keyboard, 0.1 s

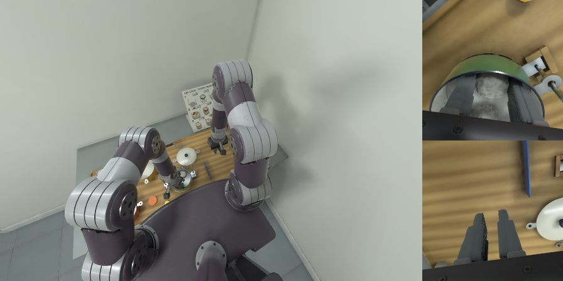R 34 723 390, 0 100 -1, -91 0 -42, 18. L -192 841 225, 1 100 0, -94 1 34, 44. Base. Camera 884, 0 85 53, 100 0 0

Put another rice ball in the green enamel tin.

L> r5
